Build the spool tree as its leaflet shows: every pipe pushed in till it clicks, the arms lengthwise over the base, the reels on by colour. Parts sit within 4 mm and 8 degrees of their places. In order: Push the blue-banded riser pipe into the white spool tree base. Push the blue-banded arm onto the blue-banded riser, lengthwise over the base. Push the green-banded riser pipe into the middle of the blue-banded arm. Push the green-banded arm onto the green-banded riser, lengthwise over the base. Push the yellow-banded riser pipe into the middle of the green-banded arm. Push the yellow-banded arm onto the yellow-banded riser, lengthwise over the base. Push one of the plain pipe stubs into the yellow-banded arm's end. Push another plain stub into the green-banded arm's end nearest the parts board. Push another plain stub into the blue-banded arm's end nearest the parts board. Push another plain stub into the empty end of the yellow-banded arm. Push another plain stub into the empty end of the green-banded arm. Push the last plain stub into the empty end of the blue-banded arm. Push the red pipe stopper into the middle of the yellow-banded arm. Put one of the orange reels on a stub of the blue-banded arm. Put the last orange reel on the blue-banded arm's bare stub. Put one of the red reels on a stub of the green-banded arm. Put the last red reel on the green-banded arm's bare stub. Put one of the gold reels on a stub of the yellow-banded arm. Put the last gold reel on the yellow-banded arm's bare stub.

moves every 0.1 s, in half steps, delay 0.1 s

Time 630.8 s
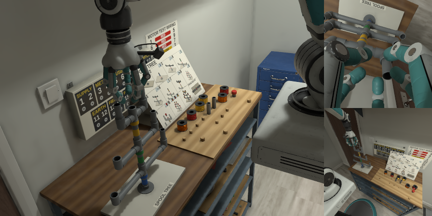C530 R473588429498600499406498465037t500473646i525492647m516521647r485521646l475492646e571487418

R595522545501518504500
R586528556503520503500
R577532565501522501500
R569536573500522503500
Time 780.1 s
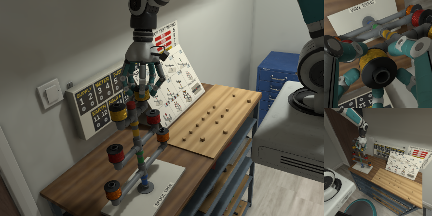C530 R474597451485596475403491523055t500464646i534489646m521528647r479528647l466489646e566489427

R507454502t500491500i509497500m505508500r494508500l491498500
R508446506t500490500i510497500m506509500r494509500l490497500
R519456518
R530472532503498497500
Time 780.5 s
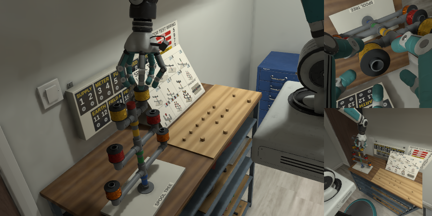C530 R475587452485596475403490523075t500454646i543486647m526536646r474536646l457486647e570488426

R547488549506498495500
R560498564509500495500
R567504571511500495500
R569506573514500492500
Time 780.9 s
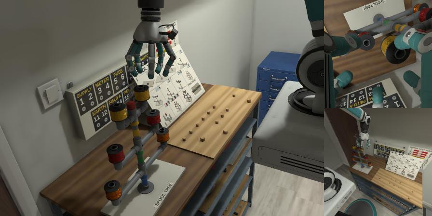C530 R486586463488597480403493522080t500452646i546485647m528539646r472539646l455486647e575487426

R570506574516500491500
R570506574516498491500
R570506574516498491500
R569508573514500492500
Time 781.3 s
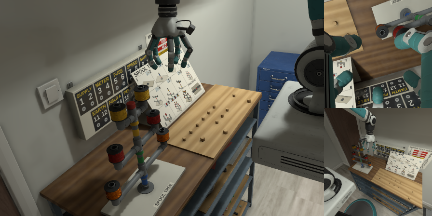C530 R501587480494599491402496520080t500452646i546485647m528539646r472539646l454486647e578486427

R563506564512500492500
R555504555510500493500
R540504542507500496500
R526502528
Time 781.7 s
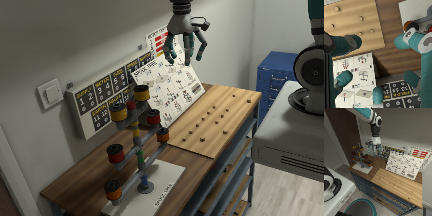C530 R513589494499600498402499520080t500452646i546485647m528539646r472539646l454486647e580486428

R514500515
hold
hold
hold
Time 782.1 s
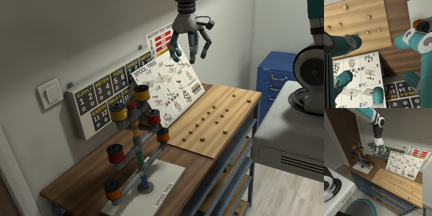C530 R515589496500600499402500520080t500452646i546485647m528539646r472539646l454486647e580486428

hold
hold
R501498499
hold
hold
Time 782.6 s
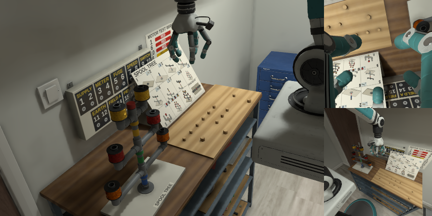C530 R515589496500600499402500520080t500452646i546485647m528539646r472539646l454486647e580486428

hold
hold
hold
hold
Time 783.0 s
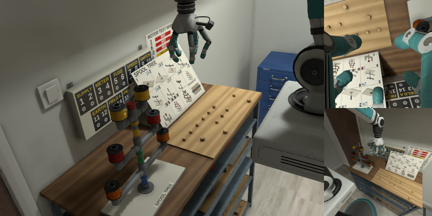C530 R515589496500600499402500520080t500452646i546485647m528539646r472539646l454486647e580486428

hold
hold
hold
hold
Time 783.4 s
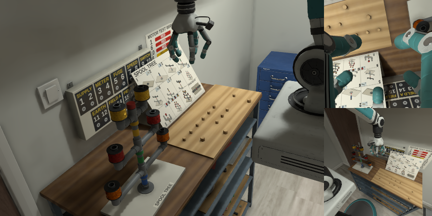C530 R515589496500600499402500520080t500452646i546485647m528539646r472539646l454486647e580486428

done
